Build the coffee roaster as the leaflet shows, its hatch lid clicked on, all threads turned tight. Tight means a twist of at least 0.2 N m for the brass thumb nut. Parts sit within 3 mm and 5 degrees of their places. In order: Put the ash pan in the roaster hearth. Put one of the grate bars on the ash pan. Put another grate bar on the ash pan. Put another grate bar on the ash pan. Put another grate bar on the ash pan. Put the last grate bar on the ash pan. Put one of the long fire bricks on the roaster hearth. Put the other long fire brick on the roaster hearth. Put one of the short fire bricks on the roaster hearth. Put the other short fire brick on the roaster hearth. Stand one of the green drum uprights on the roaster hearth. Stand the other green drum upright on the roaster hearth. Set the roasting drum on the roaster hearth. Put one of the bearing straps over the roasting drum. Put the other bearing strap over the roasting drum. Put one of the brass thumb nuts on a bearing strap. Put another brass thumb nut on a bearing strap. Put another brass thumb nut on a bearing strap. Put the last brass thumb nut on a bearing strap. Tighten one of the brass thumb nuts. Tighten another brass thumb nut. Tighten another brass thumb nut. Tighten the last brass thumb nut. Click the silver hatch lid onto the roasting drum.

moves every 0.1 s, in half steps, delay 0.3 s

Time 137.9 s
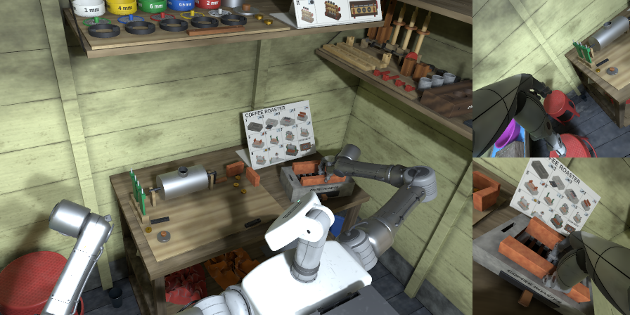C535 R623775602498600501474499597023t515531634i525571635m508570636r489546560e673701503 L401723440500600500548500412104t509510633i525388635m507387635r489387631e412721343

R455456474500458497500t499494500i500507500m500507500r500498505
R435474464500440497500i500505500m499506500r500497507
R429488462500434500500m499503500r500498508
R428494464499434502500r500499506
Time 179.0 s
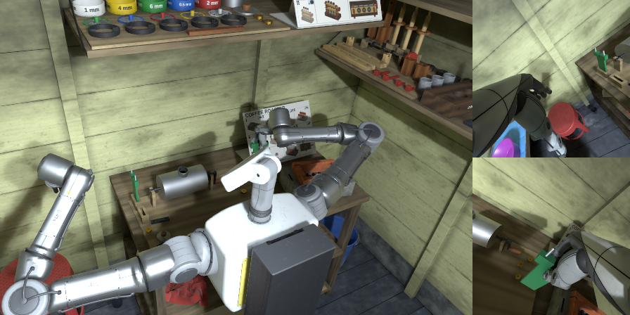C535 R543730588499600501473499596003t517539634i525558636m506558635r489555632e639691556 L375723486500600500549500413104t509510633i525388635m507387635r489387631e387721389

R605496534501544498500t502520492i497487494
R605496534498544499500t502520493m500494498
R605496534498544499500t501520493
R605496534501544498500t501520493i497487495
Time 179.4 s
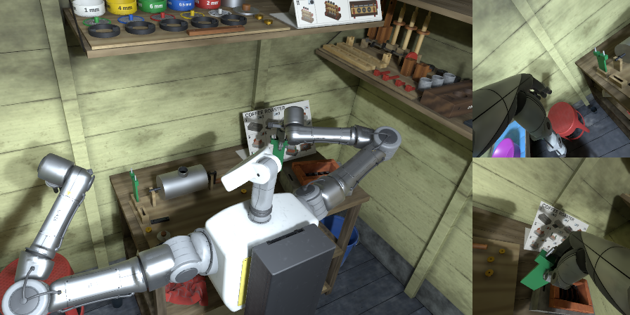C535 R569729597499600501509499600003t517539634i525558636m506558635r489555632e652686540 L376723486500600500549500413104t509510633i525388635m507387635r489387631e387721389

R605496534501544498500t502520492
R606496533501544498500t502520492
R606496533501544498500t501520492
R605496534501544498500t501520492
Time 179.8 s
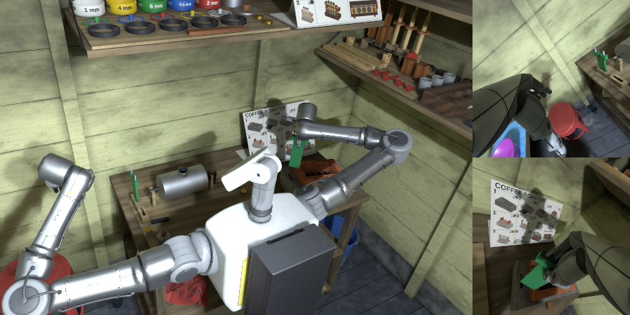C535 R589729603499600500537500593003t517539634i525558636m506558636r489555632e656683532 L376723486500600500549500413104t509510633i525388635m507387635r489387631e387721390

R605496534500544500500t501520492
R605498534498544499500t501520493
R605500532500544497500t501520493
R604506533501544498500t501520493
